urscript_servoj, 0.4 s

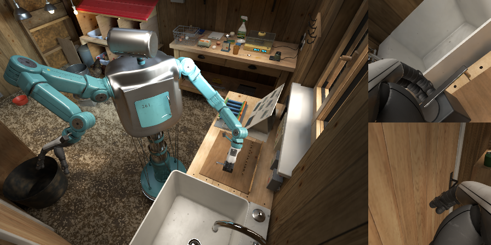R joints -10 135 7 130 -97 94 11, 352 -489 507, 50 -41 -76, -63 -78 0, 96, tips 15 -12 123, 21 106 124, 4 106 125. L joints 22 34 -19 74 64 -61 -49, 482 301 113, -1 0 -100, -68 73 1, 39, tips 15 -19 124, 24 -73 125, 7 -73 125. Torso joints 476. Base. Camera 919 -201 1139, -62 30 -72, 46 89 -2
servoj([-0.1749, 2.3532, 0.1241, 2.2623, -1.6965, 1.6448, 0.1969]) # right
rq_move(0) # right
set_thumb([0.015, -0.012, 0.123]) # right
set_index([0.021, 0.106, 0.124]) # right
set_middle([0.004, 0.106, 0.125]) # right
servoj([0.3904, 0.5922, -0.3337, 1.2992, 1.1240, -1.0563, -0.8475]) # left
rq_move(152) # left
set_thumb([0.015, -0.019, 0.124]) # left
set_index([0.024, -0.073, 0.125]) # left
set_middle([0.007, -0.073, 0.125]) # left
set_torso([0.476])
set_base([0.000, 0.000, 0.0000])

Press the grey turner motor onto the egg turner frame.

servoj([-0.1744, 2.3525, 0.1232, 2.2634, -1.6972, 1.6448, 0.1978]) # right
servoj([0.1751, 0.6592, -0.1857, 1.7448, 0.7583, -1.1182, -0.1321]) # left
rq_move(191) # left
set_thumb([0.016, -0.037, 0.120]) # left
set_index([0.023, -0.064, 0.123]) # left
set_middle([0.006, -0.065, 0.122]) # left
set_base([0.000, 0.000, -0.0001])
